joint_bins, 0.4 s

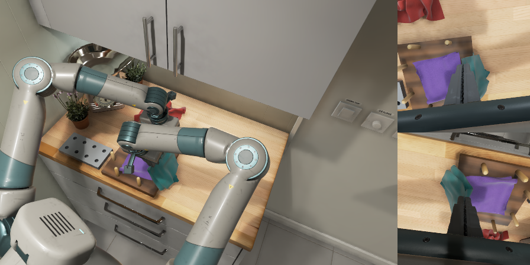R joints 121 11 -98 117 -79 80 -79, 489 32 155, 28 -2 -96, -3 100 -3, 2. L joints 126 17 -116 100 -64 70 74, 593 36 156, 13 -2 -99, 4 -100 3, 2. Torso joints 652. Base. Camera 17 -306 1092, 57 20 -79, 41 -91 6

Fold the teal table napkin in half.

124 107 127 108 131 132 127 6 124 147 126 137 124 125 120 10 128 128 128 128
